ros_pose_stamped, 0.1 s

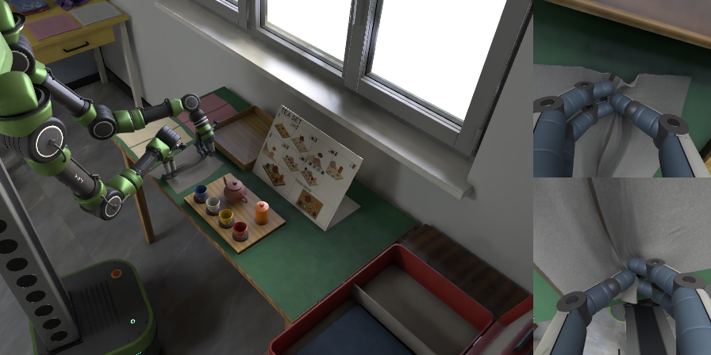R 467 117 26, 0 -1 -100, 4 -100 1, 0, tips 0 4 142, 12 13 146, -12 18 144. L 646 155 26, 0 1 -100, 38 -93 -1, 0, tips 0 -4 141, 12 -16 144, -12 -13 145. Base. Camera 172 -1313 1338, 33 64 -69, 89 -46 0
right_pose: {position: {x: 0.4675, y: 0.1172, z: 0.0256}, orientation: {x: 1.000, y: 0.022, z: 0.000, w: 0.003}}
right_gripper: {position: 0.0000}
right_thumb: {thumb_x: 0.0000, thumb_y: 0.0043, thumb_z: 0.1415}
right_index: {index_x: 0.0115, index_y: 0.0134, index_z: 0.1459}
right_middle: {middle_x: -0.0115, middle_y: 0.0176, middle_z: 0.1436}
left_pose: {position: {x: 0.6462, y: 0.1547, z: 0.0256}, orientation: {x: -0.981, y: -0.193, z: 0.001, w: 0.003}}
left_gripper: {position: 0.0000}
left_thumb: {thumb_x: 0.0000, thumb_y: -0.0040, thumb_z: 0.1409}
left_index: {index_x: 0.0115, index_y: -0.0161, index_z: 0.1436}
left_middle: {middle_x: -0.0115, middle_y: -0.0129, middle_z: 0.1452}
base: {forward: 0.0000, left: 0.0000, turn_left: 0.000}

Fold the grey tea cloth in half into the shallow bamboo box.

right_pose: {position: {x: 0.4661, y: 0.1177, z: 0.0499}, orientation: {x: 1.000, y: 0.022, z: -0.001, w: 0.003}}
right_thumb: {thumb_x: 0.0000, thumb_y: 0.0223, thumb_z: 0.1295}
right_index: {index_x: 0.0115, index_y: -0.0074, index_z: 0.1374}
right_middle: {middle_x: -0.0115, middle_y: 0.0088, middle_z: 0.1406}
left_pose: {position: {x: 0.6466, y: 0.1543, z: 0.0497}, orientation: {x: -0.981, y: -0.194, z: 0.000, w: 0.003}}
left_gripper: {position: 0.0003}
left_thumb: {thumb_x: 0.0000, thumb_y: -0.0195, thumb_z: 0.1303}
left_index: {index_x: 0.0115, index_y: -0.0074, index_z: 0.1400}
left_middle: {middle_x: -0.0115, middle_y: 0.0057, middle_z: 0.1373}
